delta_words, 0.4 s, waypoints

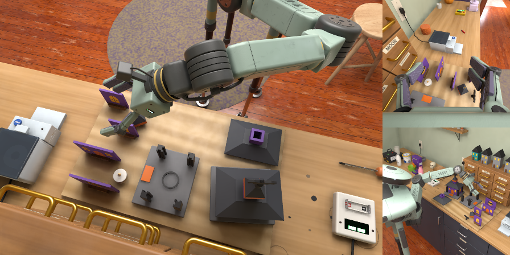R -176 466 253, -82 57 1, 0 -1 100, 98. Base. Camera 713, -1 91 41, 100 1 0

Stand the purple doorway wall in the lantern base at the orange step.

R left 71 down 37 near 23 cw 8 tipleft 1 close 54 B500500500
